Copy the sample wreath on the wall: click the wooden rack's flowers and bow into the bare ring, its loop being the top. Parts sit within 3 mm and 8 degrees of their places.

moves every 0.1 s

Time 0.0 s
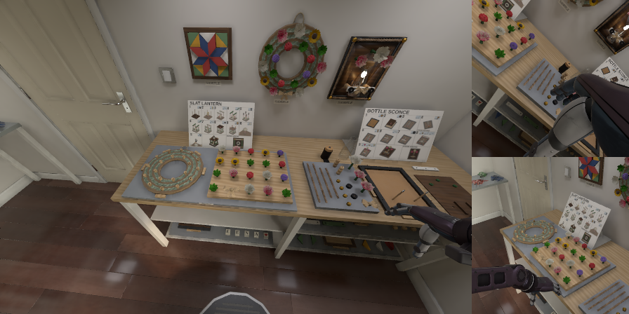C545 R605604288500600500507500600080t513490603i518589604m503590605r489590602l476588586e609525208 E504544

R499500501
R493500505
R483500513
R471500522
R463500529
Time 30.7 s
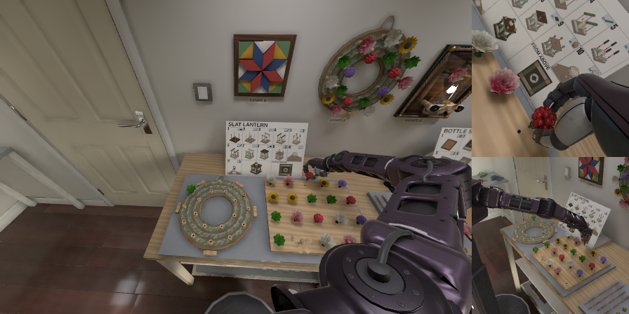C545 R588648370500600500464500593032t513517604i520562605m505562605r492534550l482534545e596565295 E474544

R482459497
R469470496
R458481496
R447491495
R440496495
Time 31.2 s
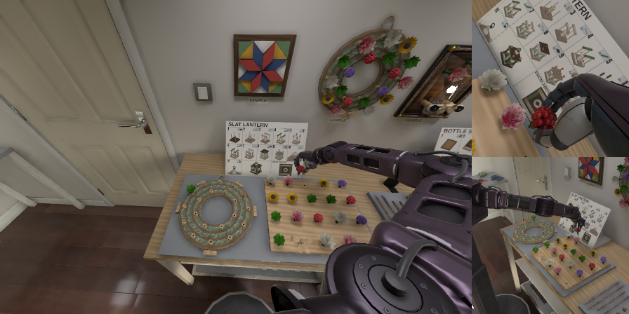C545 R571635368500600500464500593032t513517604i520562605m505562605r492535549l482534545e600559291 E474544

R437499494
R436500494
R436500494
R436500494
R435499494
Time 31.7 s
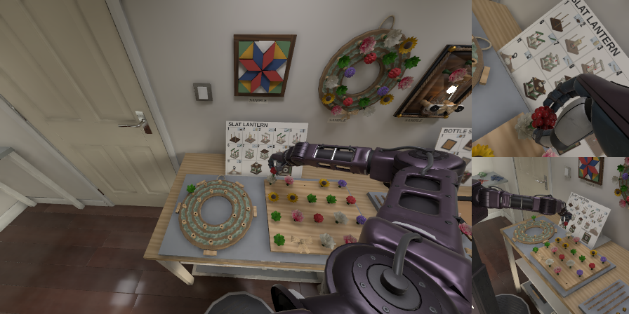C545 R541635366500600500464500593032t513517604i520562605m505562605r492535549l482534545e594562299 E474544

R436500494
R436500494
R436500494
R435499493
R436499493e460511525
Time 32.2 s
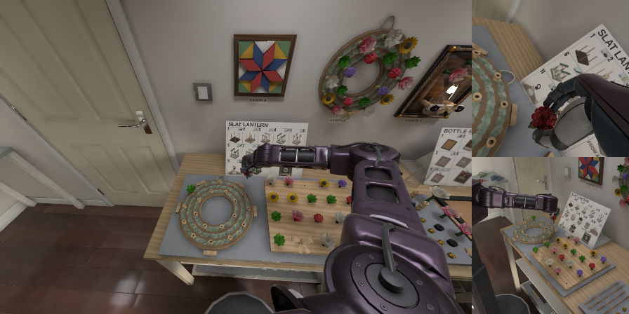C545 R514635364500600500464500593032t513517604i520562605m505562605r492535549l482534545e579569312 E474544

R436499493e456510524
R438499494e455509521
R440499494e453510518
R444500494e455509514
R451504495e458509510
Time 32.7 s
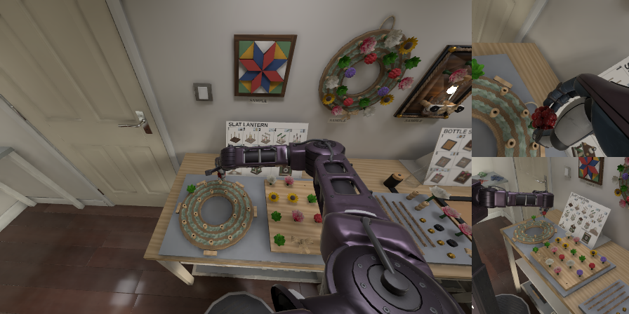C545 R483635361500600500464501593032t513517604i520562605m505562605r492535549l482534545e557574321 E474544

R458509495e463511506
R468518496e470513502
R477525496e476516499
R488525498e486514497
R494520498e492511497
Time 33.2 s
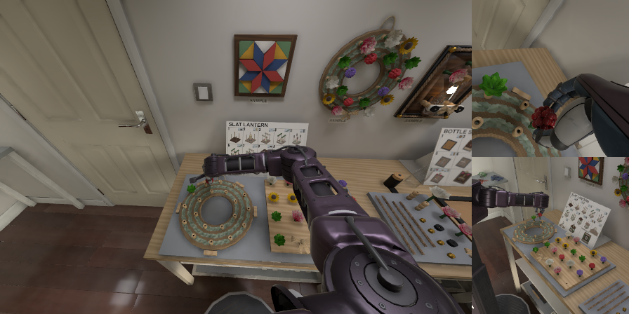C545 R471645360500600500464501593032t513517604i520562605m505562605r492535549l482534545e543580323 E474544

R499511499
hold
R500500499
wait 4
R500499498
R501500498
hold
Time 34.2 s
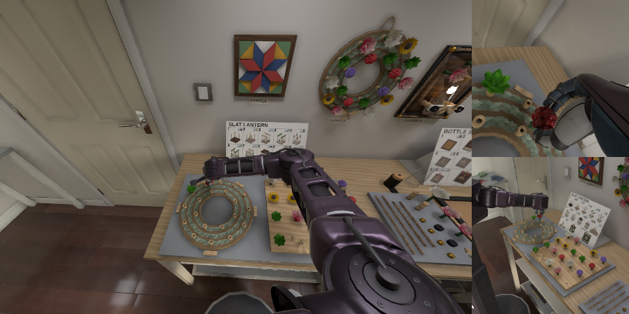C545 R471647360500600500464500593032t513517604i520562605m505562605r492535549l482534545e542582322 E474544

hold
hold
R499507499
R499514499
R499517499
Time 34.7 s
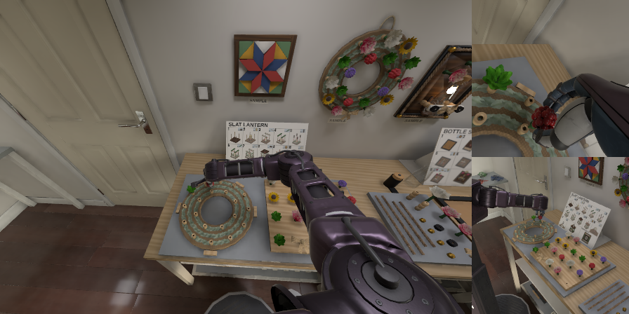C545 R471651360500600500464500593032t513517604i520562605m505562605r492535549l482534545e542583322 E474544

R499513499
R500510498
R500508499
R500505499
hold
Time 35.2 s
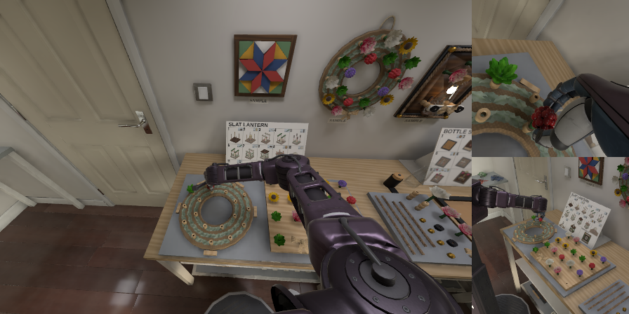C545 R471655360500600500464500593032t513517604i520562605m505562605r492535549l482534545e541586321 E474544

hold
hold
R500501499t500516496i499492498m500492498
R500503499t501529490i498485496m500485495
R500505499t504539482i498479493m499480492
R499505499i498480494m499480492r500501499l500501499
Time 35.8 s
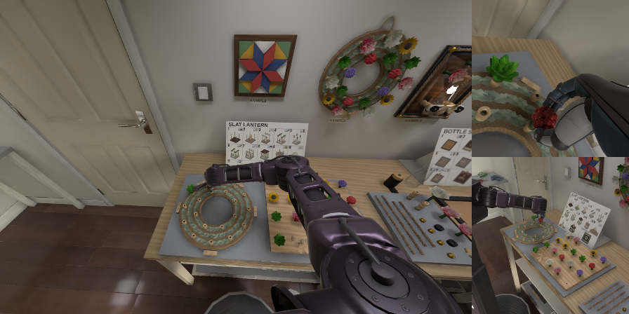C545 R471656360500600500464500593029t512519604i520560605m506562605r492535549l482534545e540587320 E474544

R499506499t505539482i498480494m499479492
R500508499r499501498l500501499
R500510499l500500499
R500512499
R500512499
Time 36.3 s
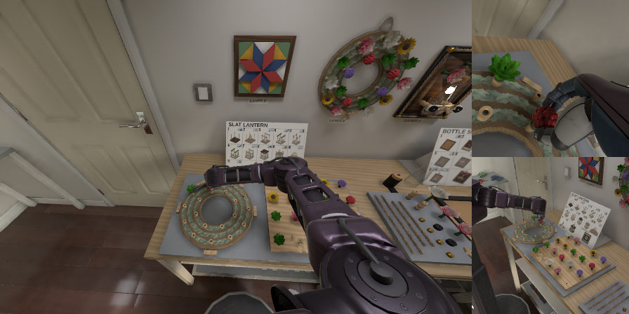C544 R471657361499600501464499593029t512519604i521559605m506561604r491536547l481535543e539588321 E474544

hold
hold
R500502500
R500495499
R500494499
hold
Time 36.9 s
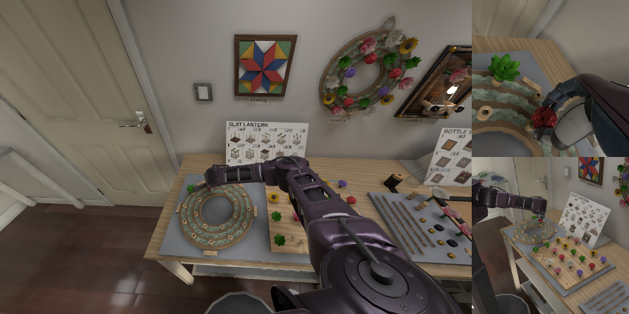C545 R471657360500600500464500593029t512519604i521559605m506561605r491536547l481535543e541587320 E474544

R499495499
hold
hold
hold
Rt505539482i497482494m498481492
R500500499t502520494i498491498m499490497
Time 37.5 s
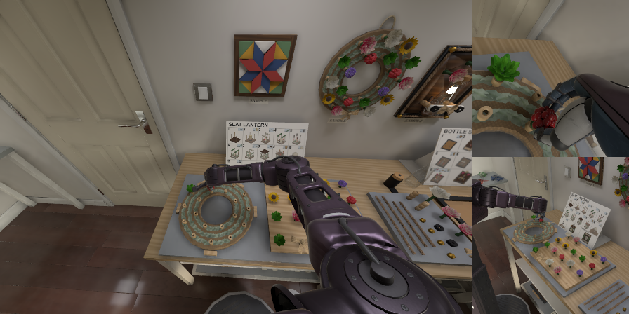C545 R471656360500600500464500593029t512518604i521559605m506561605r491536547l481535543e541587320 E474544

R500502499t500499500i500501500m501500500e499498501
Rt500498500i501502500m501502500
R499499498t500497500i501504500m501504500
R499495498t500491499i500510500m500510500r500499502l500499502
R500490498i499507500m499508500r500498503l501498503
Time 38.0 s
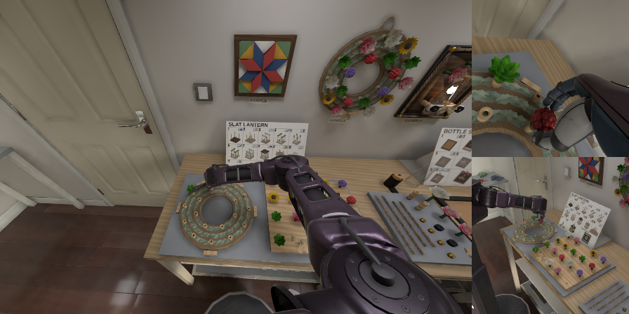C545 R471656360500600500464500593040t512513604i521565605m507566605r491536547l481535543e540586320 E474544

R501481499t500496500m499502500r500498506l501499505
R504473498r500500504l500500503
R514470497500501500500t500502500r500500502l500500502
R526473495500502500500t500502500r500500502l500500501
R541483494500503500500l500500501e540485497
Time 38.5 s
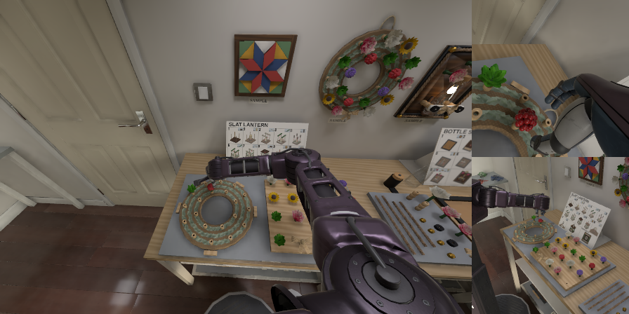C545 R476645359500600500465500594046t512509604i520569605m506569605r491534553l482533548e548581322 E474544

R550493492500503500500l500500501
R557499491499503500500m499500500r500500501
R560500489499504500500r500500501l501500501
R561499489500504500500
R560500488500504500500
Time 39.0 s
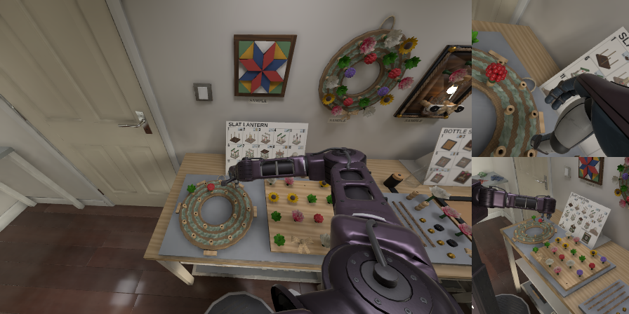C545 R502643355499600500471500596046t512510604i520569605m505569605r491534555l482533550e571576315 E474544

R560500488500504499500l500499501
R560500488499504499500
R560499488500503500500
R560500487500503500500
R560500486500504500500
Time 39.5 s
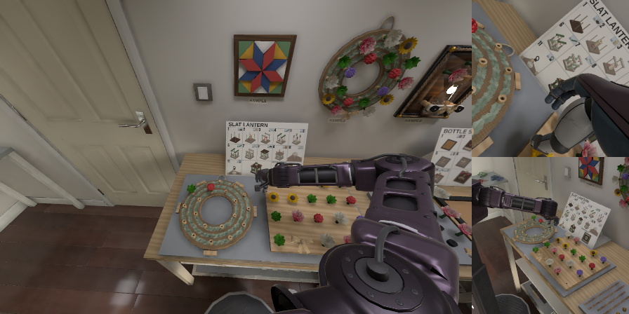C545 R531643350500600500476500597046t512510604i520569605m505569605r491534555l482532550e592568301 E474544

R560500486499504499500
R560500485499504500500
R560500485500504500500
R560500484500504500500
R559499484500504500500e517479469
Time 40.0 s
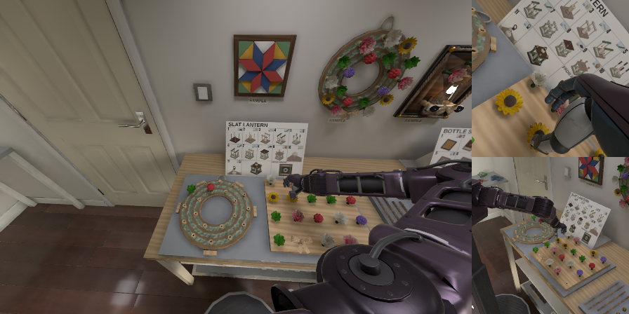C545 R560643343500600500483500599046t512510604i520569605m505569605r491534555l482532550e603557285 E474544

R559500483500504500500e514481469
R559500483500504500500e511484471
R559500482500504499500
R559500482500504499500
R558499482500504499500
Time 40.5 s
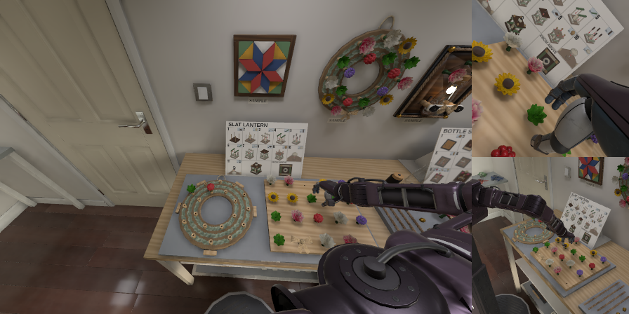C545 R589643335500600500489500599046t512510604i520569605m505569605r491534555l482532550e609549271 E474544

R558500481499504500500
R558500480499504500500
R557500480500504500500
R554499481
R548501483500503499500
